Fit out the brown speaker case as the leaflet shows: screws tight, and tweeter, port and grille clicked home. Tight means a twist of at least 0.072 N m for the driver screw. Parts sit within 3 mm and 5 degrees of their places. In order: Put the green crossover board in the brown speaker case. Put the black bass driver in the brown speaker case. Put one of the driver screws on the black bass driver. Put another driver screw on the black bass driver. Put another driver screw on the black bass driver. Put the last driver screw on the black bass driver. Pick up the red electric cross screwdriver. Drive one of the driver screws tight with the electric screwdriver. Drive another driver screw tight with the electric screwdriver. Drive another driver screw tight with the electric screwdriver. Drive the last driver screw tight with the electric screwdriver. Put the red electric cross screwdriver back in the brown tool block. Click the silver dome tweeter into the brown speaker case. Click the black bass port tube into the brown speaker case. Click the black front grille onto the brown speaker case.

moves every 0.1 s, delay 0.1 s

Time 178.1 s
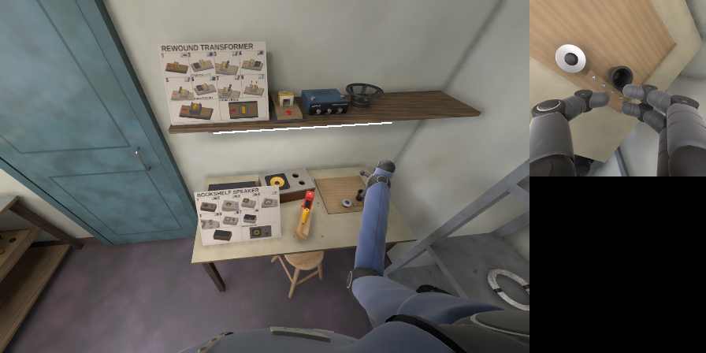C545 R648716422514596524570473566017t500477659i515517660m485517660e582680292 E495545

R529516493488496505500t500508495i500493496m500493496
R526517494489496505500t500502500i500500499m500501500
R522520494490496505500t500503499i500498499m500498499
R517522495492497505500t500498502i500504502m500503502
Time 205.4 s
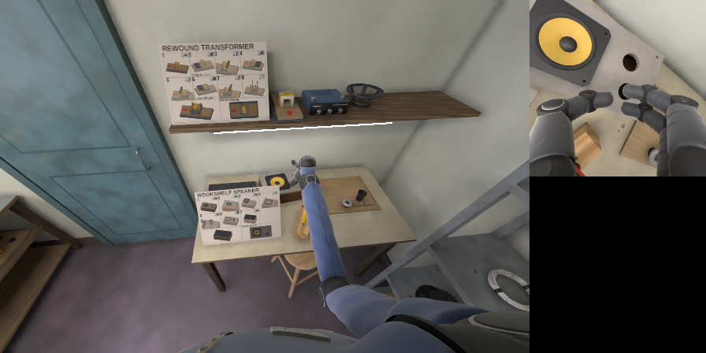C545 R551707440504588548580469551012t500482659i515517660m485516660e557686286 E495545

R551498502512501494500e527505480
R552499499509501493500
R552501495506501493500
R551503491502501494500
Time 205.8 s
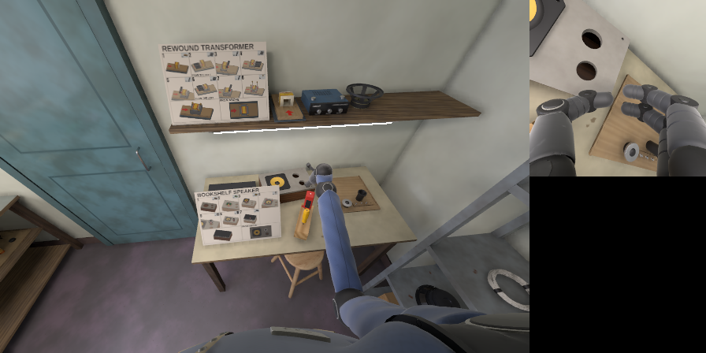C545 R575707442512579560577455545012t500482659i515517660m485516660e567689278 E495545

R550504487500501494500
R549505484499501495500
R548507481498501495500
R547507479497501495500
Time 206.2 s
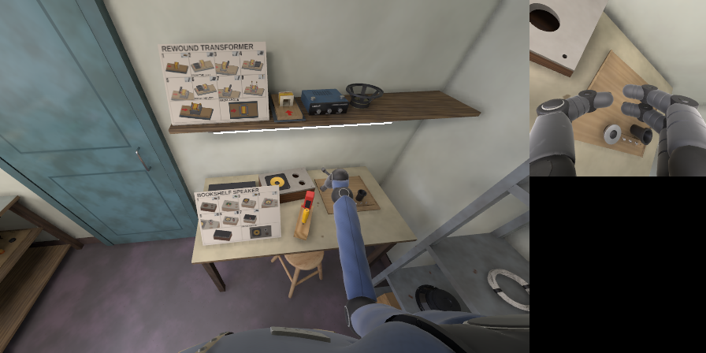C545 R597709436518578559574449544012t500482659i515517660m485516660e575689272 E495545

R547508478494501496500
R548507478491501498500
R548505481489501499500
R548504483487501501500
